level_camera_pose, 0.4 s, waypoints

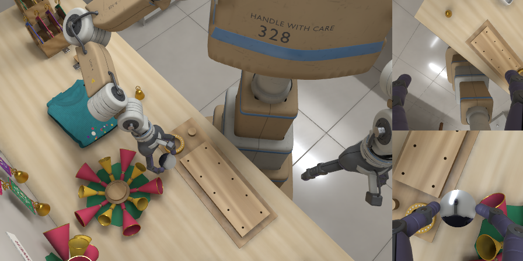R -70 1025 393, 35 92 -16, -52 4 -86, 48, tips 0 -32 146, 0 32 146. L 315 705 230, 0 100 0, -100 0 9, 126, tips 0 75 146, 0 -74 147. Base. Camera 1130, 2 90 43, 100 -2 0
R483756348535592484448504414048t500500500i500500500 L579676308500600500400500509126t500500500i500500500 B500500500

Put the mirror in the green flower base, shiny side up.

R450759330522591464415499447033t500505499i500493499
